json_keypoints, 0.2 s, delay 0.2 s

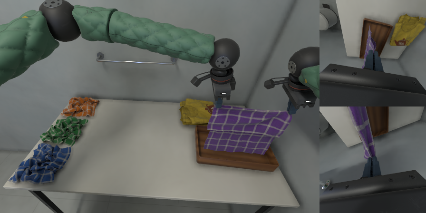R 898 -539 363, 25 -26 -93, 92 37 15, 2. L 796 -291 365, 20 -13 -97, 92 37 14, 3. Base. Camera 264 -315 745, 68 36 -64, 48 -88 2
{"right": {"points": [867.2, -507.5, 474.7, 887.4, -543.0, 361.3, 907.9, -534.6, 364.6]}, "left": {"points": [772.1, -275.5, 481.1, 806.9, -287.2, 366.3, 786.0, -295.7, 363.1]}, "base": [0.0, 0.0, 0.000]}

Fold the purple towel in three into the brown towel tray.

{"right": {"points": [874.0, -525.9, 473.9, 895.0, -561.5, 360.8, 913.3, -554.1, 363.7]}, "left": {"points": [780.0, -293.2, 479.8, 816.1, -305.5, 365.4, 792.8, -314.9, 361.8]}}
